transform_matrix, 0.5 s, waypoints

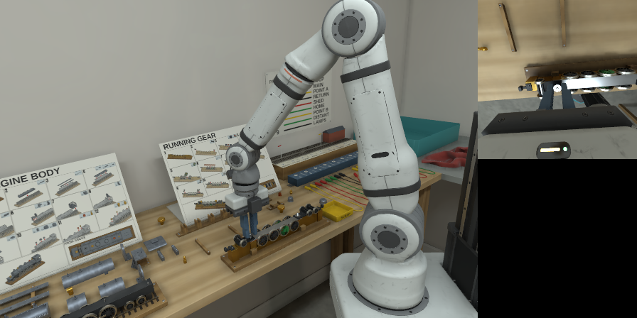R 376 -140 935, 0 0 -100, -78 -63 0, 15. Base. Camera 289 590 1403, 13 -94 -33, -99 -11 -9
matrix: 0.628 -0.778 -0.003 0.376 -0.778 -0.628 0.002 -0.140 -0.004 0.001 -1.000 0.935; gripper: 0.015
base: 0.000 0.000 0.000

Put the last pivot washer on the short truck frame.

matrix: 0.628 -0.778 -0.002 0.376 -0.778 -0.628 0.002 -0.140 -0.003 0.001 -1.000 0.931; gripper: 0.000
